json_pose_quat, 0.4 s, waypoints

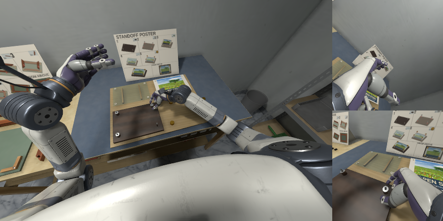R 533 -43 42, -8 61 -79, 99 12 0, 24, tips 15 20 125, 15 74 125, 6 44 73, -10 40 64, -21 39 59. L 485 75 398, 32 -95 7, -94 -31 10, 96, tips 15 12 123, 21 -106 124, 4 -106 125, -13 -107 122, -28 -104 102. Base. Head -15 56. Camera 119 -18 583, 54 -14 -83, -26 -97 0
{"right": {"position": [0.533, -0.043, 0.042], "rotation": [0.243, -0.628, -0.708, -0.213], "gripper": 0.024, "thumb": [0.015, 0.020, 0.125], "index": [0.015, 0.074, 0.125], "middle": [0.006, 0.044, 0.073], "ring": [-0.010, 0.040, 0.064], "little": [-0.021, 0.039, 0.059]}, "left": {"position": [0.485, 0.075, 0.398], "rotation": [0.456, 0.575, -0.369, 0.570], "gripper": 0.096, "thumb": [0.015, 0.012, 0.123], "index": [0.021, -0.106, 0.124], "middle": [0.004, -0.106, 0.125], "ring": [-0.013, -0.107, 0.122], "little": [-0.028, -0.104, 0.102]}, "base": [0.000, 0.000, 0.000], "head": [-0.262, 0.979]}

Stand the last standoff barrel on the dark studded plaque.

{"right": {"position": [0.527, -0.060, 0.086], "rotation": [0.243, -0.631, -0.705, -0.216], "gripper": 0.023, "thumb": [0.015, 0.020, 0.124], "index": [0.015, 0.073, 0.125], "middle": [0.006, 0.044, 0.074], "ring": [-0.010, 0.040, 0.065]}, "base": [0.000, 0.001, 0.000]}
